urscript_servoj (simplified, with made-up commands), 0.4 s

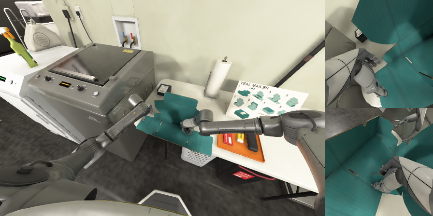R joints 66 42 -101 100 52 -32 10, 592 -89 764, 10 -22 -97, 23 96 -19, 0, tips 17 42 134, 23 57 131, 3 52 125, -11 113 132. L joints 25 28 -28 97 24 -77 25, 650 236 804, -13 3 -99, -97 19 13, 84, tips 10 -1 134, 25 -101 136, 6 -101 136, -11 -102 131. Torso joints 767. Base. Head 11 46. Camera 135 16 1466, 68 13 -72, 19 -98 0
right: servoj([1.1553, 0.7417, -1.7644, 1.7461, 0.9116, -0.5551, 0.1784])
right: rq_move(255)
right: set_thumb([0.017, 0.042, 0.134])
right: set_index([0.023, 0.057, 0.131])
right: set_middle([0.003, 0.052, 0.125])
right: set_ring([-0.011, 0.113, 0.132])
left: servoj([0.4276, 0.4864, -0.4895, 1.6993, 0.4171, -1.3467, 0.4422])
left: rq_move(48)
left: set_thumb([0.010, -0.001, 0.134])
left: set_index([0.025, -0.101, 0.136])
left: set_middle([0.006, -0.101, 0.136])
left: set_ring([-0.011, -0.102, 0.131])
set_torso([0.767])
set_base([0.000, 0.000, 0.0000])
set_head([0.1925, 0.8022])

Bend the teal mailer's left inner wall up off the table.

right: servoj([1.1630, 0.7313, -1.7702, 1.7355, 0.9251, -0.5714, 0.1810])
right: set_thumb([0.023, 0.069, 0.122])
right: set_index([0.023, 0.048, 0.126])
right: set_middle([0.006, 0.045, 0.121])
right: set_ring([-0.011, 0.112, 0.131])
left: servoj([0.2839, 0.5266, -0.4603, 2.0445, 0.3708, -1.4112, 0.4797])
left: rq_move(0)
left: set_thumb([0.009, 0.010, 0.133])
left: set_index([0.025, -0.113, 0.135])
left: set_middle([0.006, -0.112, 0.136])
left: set_ring([-0.011, -0.114, 0.132])
set_base([0.000, 0.000, -0.0001])
